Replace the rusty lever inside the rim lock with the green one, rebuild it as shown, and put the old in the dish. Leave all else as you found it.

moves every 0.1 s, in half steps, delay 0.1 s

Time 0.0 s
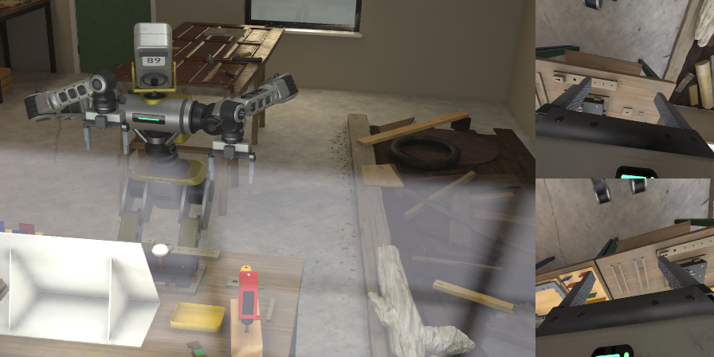C523 R384686734500600500598500482110e325661763 L480700718500600500598500482110e518644779

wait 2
L503500500500498500500
L506500503499496501500
L511500506499494501500
L515500508500492503500e509504513
L518500508500490503500e511504517
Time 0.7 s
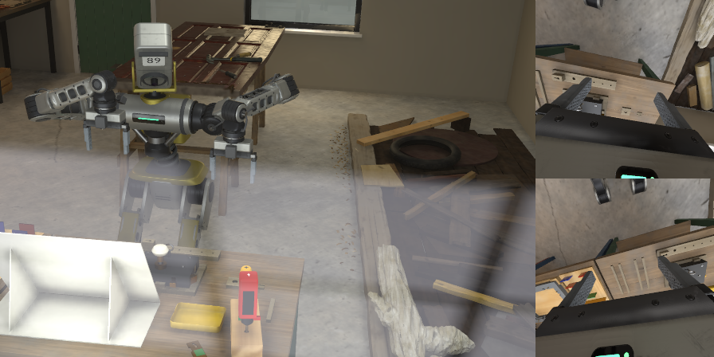C523 R384686734500600500598500482110e325661763 L481700718499600499599500485110e519645780

L519502509498488504500e515508522
L521504514500488506500e517514525
L522504515500486508500e519516526
L521506516500484508500e522520529
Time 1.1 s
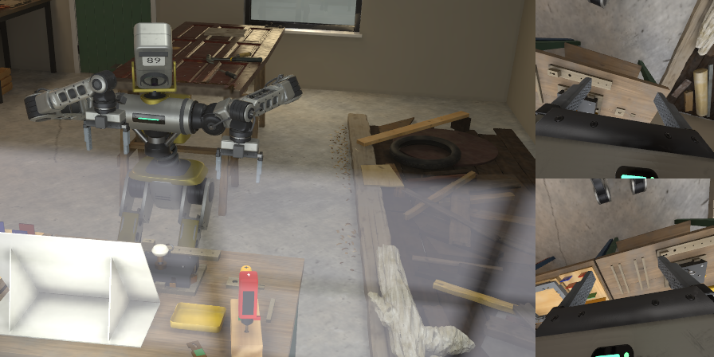C523 R384686734500600500598500482110e325661763 L486701721496600499600504493110e522646785

L519510518500484508500e522522529
L516514520501484510500e523530528
L511516520501484513500e522534526
L506520519502484514500e522536526
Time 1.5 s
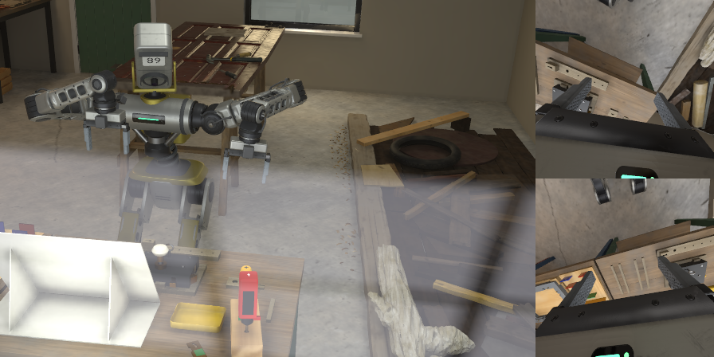C523 R384686734500600500598500482110e325661763 L490703724489599497599511505110e527652791

L498522518504486516500e520540522
L491524517502488517500
L482526516504490519500e517550512
L473524515505492517500e514550506
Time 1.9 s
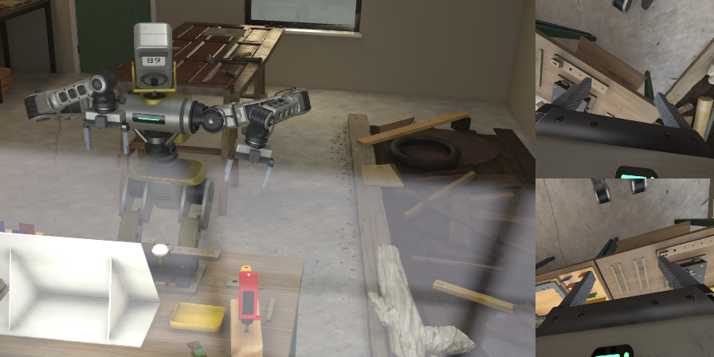C523 R384686734500600500598500482110e325661763 L490707728478597497596523516110e531661795

L463524513505494517500e510554496
L454522512505496517500e507556490
L447520511505500517500e505554485
L440516509505504517500e500548473
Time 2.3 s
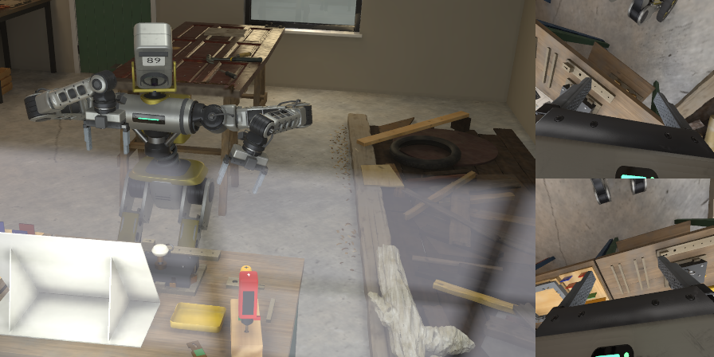C523 R384686734500600500598500482110e325661763 L482713731465594499591535521110e534672795

L432512509505506514500e494546467
Re499498501 L427508510505510512500e490542460
L426502511504512510500e488536454
L425498513504514507500e485524451
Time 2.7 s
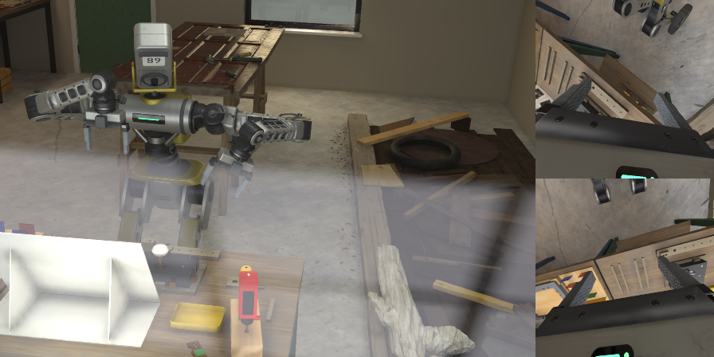C523 R384686734500600500598500482110e325661763 L468715733455589504588543519110e533683789

L426498517503514503500e482516451
L429494517500516500500e478506447
L433492522500518497500e478498447
L440490523499516496500e471490448
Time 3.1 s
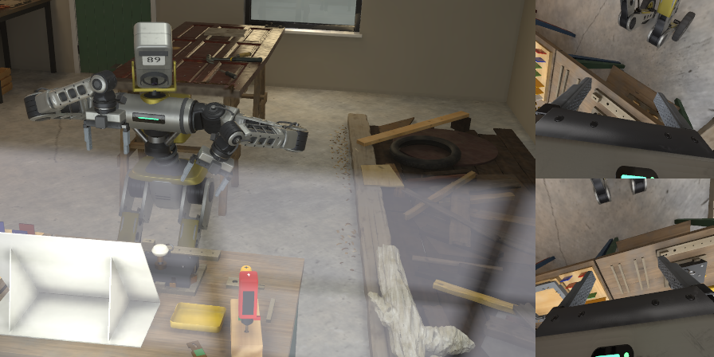C523 R384686734500600500598500482110e325661763 L452715737454588511589545510110e528686777

L445490523497516491500e472482449
L452494525496516490500e473474454
Re500504500 L459496524495514486500e472472458
L467494523495512486500e470466462
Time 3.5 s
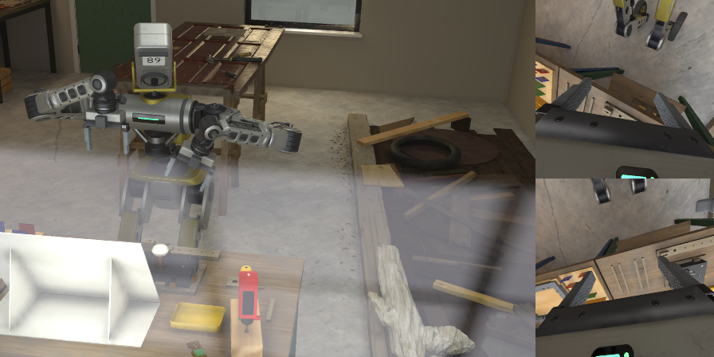C523 R384686734500600500598500482110e325661763 L440713742461591515592540498110e522683767

L474496522494512484500e473460468
L479498519492510483500e474460472
L487498518492508483500e474458478
L492498515492506483500e475458482
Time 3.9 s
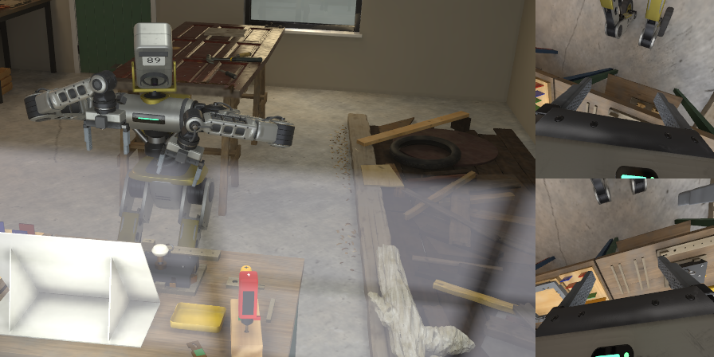C523 R384686734500600500598500482110e325661763 L434712747474596513595528488110e516675759

L497500511492504483500e476458486
L500502508491504484500e478460491
L503500506491504484500e479462492
L505500506492502486500e482466495
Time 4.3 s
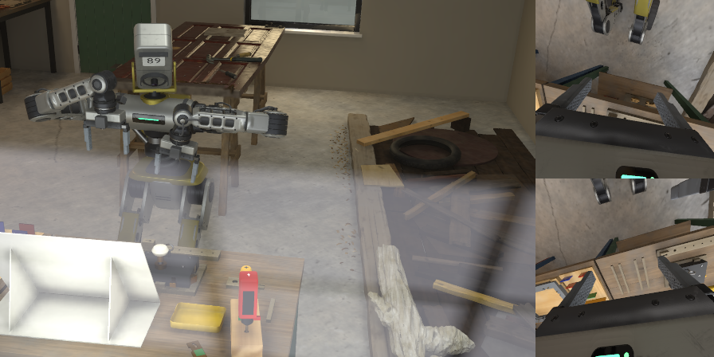C523 R384686734500600500598500482110e325661763 L433712749487599507598514483110e511666756

L505500506493500487500e487470498
L506500503493500490500e489474500
L504500502495500491500
L504500502497500494500e493484501
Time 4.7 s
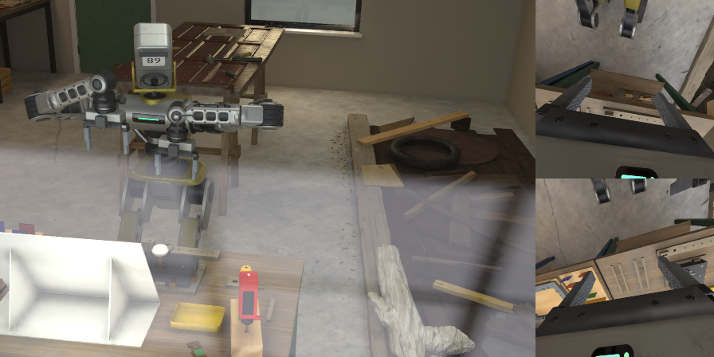C523 R384686734500600500598500482110e325661763 L434712750497600502598504482110e508659755

L503500500499500496500e494486503
hold
hold
hold
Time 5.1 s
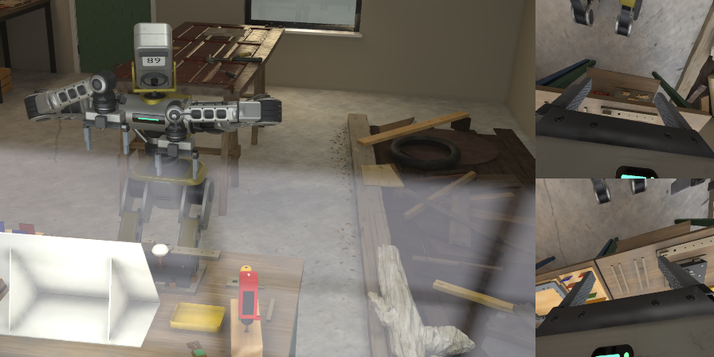C523 R384686734500600500598500482110e325661763 L434712750500600500598500482110e506656755

R500494500e500494500 L500494500e500494500
R500480500e500480500 L500480500e500480500
R500464500e500464500 L500464500e500464500
R500452500e501454501 L500452500e500456500
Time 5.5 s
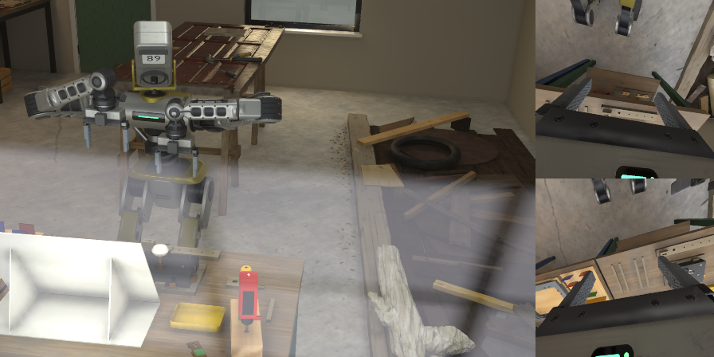C523 R384683734500600500598500482110e325659763 L434709750500600500598500482110e506655755

R500448500e503452500 L500446500e500454503
R500452500e503456500 L500452500e499456501
R500458500e500460500 L500460500e500460500
R500462500e500460500 L500462500e500460500
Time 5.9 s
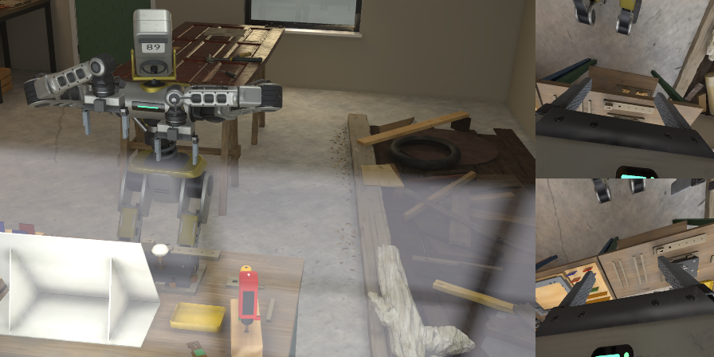C523 R384672734500600500598500482110e325649763 L434698750500600500598500482110e506645756

R500464500e500462500 L500464500e500462500
R500472500e497468500 L500472500e500466497
R500486500e496482498 Le500478497
R500498500 L500498500
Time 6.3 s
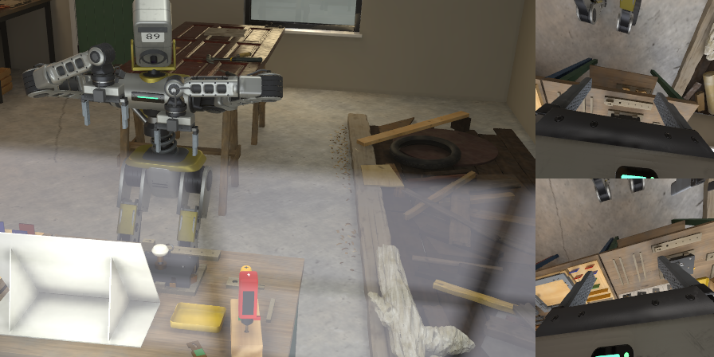C523 R384665734500600500598500482110e325641763 L434692750500600500598500482110e506637756

hold
hold
hold
hold
B500500506
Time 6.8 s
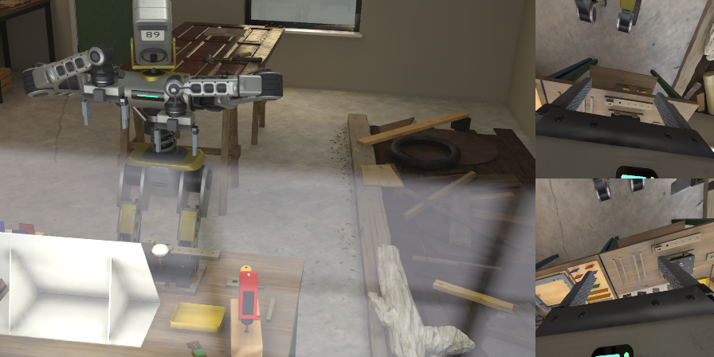C523 R384665734500600500598500482110e325640763 L434692750500600500598500482110e506636755

B500500517
B500500529
R503500500 B500500540
B500500550
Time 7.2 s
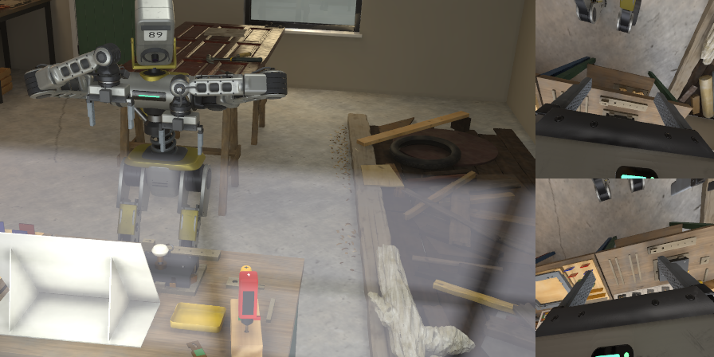C523 R390665732500600500599500488110e328640759 L439692752500600500599500488110e510636760

L503500500 B500500559
B500500566
L501500501 B500500572
R501500499 B500500576
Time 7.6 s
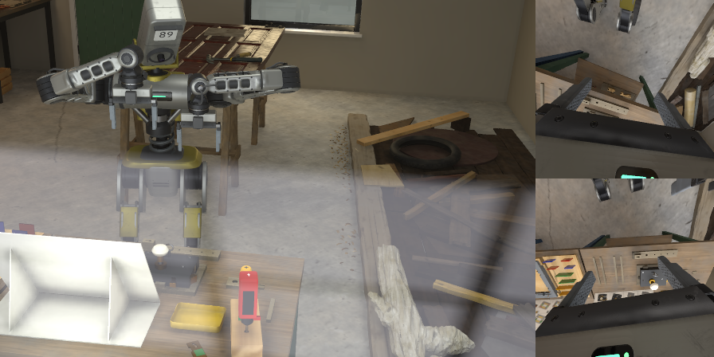C523 R408665730500600500600500506110e342640746 L454692759500600500600500506110e521636779

B500500578
R501500501 B500500578
B500500576
B500500572
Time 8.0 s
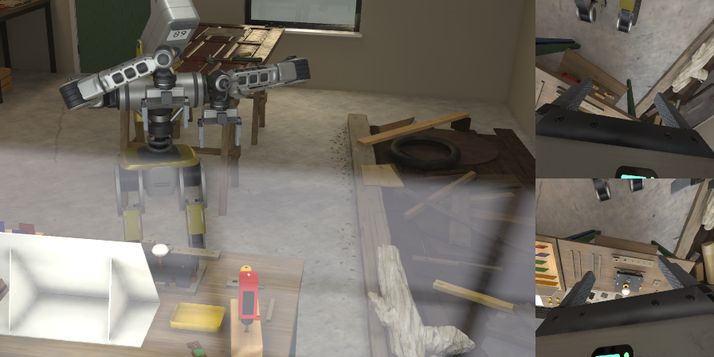C523 R432665733500600500596500529110e364640733 L469692772500600500596500529110e530636806

B500500566
B500500560
B500500551
B500500541
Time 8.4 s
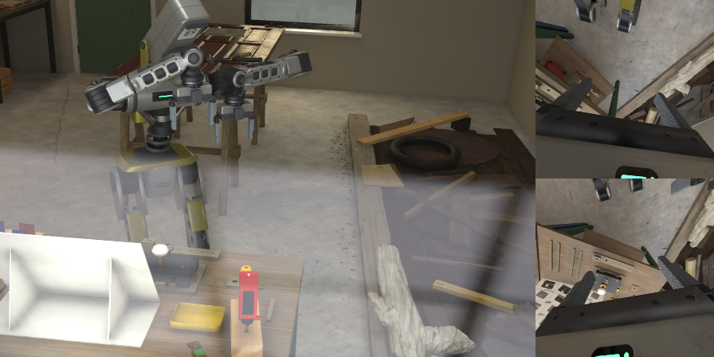C523 R450665740500600500588500547110e384640726 L479692784500600500588500547110e533636831

R499500499 B500500530
L499500499 B500500519
R499500499 B501500508
R497500497 B506500508
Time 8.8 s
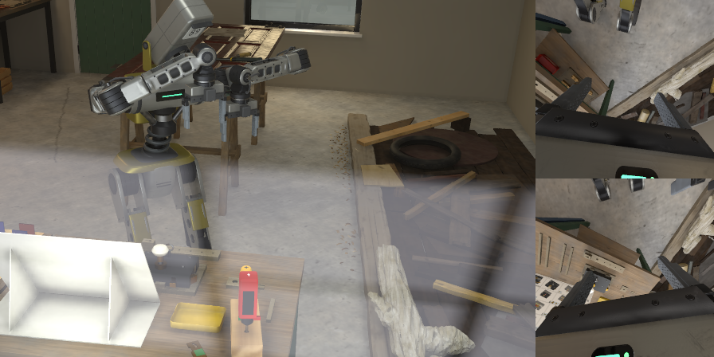C523 R458665743500600500584500554110e395640724 L483692790500600500584500554110e532636843

R499500499 L500500497 B515500518
B525501533
L504502499 B535502546
B543502556
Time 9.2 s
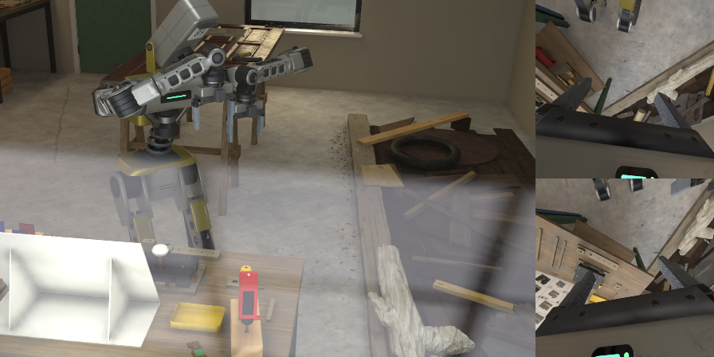C523 R467665740500600500580500560110e403640719 L490692789500600500580500560110e534636844

R503500500 L501500501 B550502564
B555503570
B558504574
B559505576
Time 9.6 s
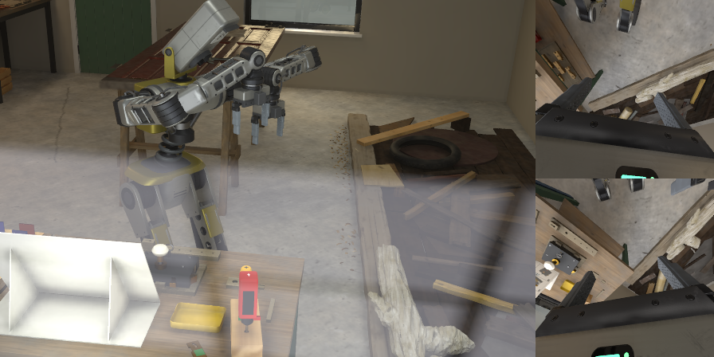C523 R498665736500600500567500574110e437640703 L510692788500600500567500574110e542636851

R501500501 B558504576
B555504573
B551503567
B545503559
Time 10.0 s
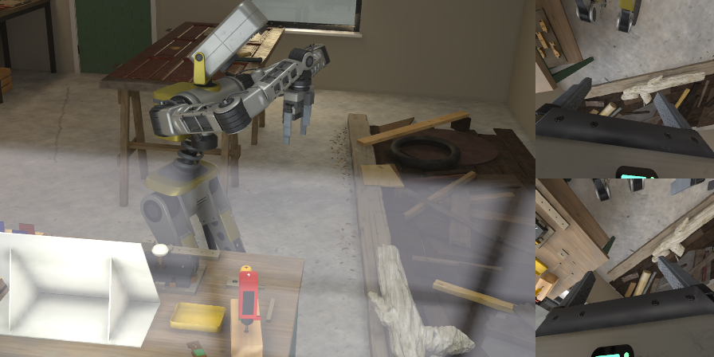C523 R533665739500600500549500587110e481640694 L533692793500600500549500587110e550636862

B538502549
B529501538
B519500525
R496498498 B509500512
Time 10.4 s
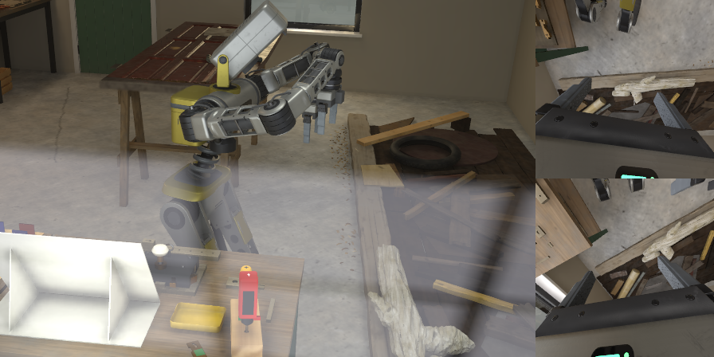C523 R554665745500600500536500593110e512640693 L546692798499600500536500593110e554636869

L499498499 B508500499
B518500488
R503502497 B534499477
L504504496 B547499469
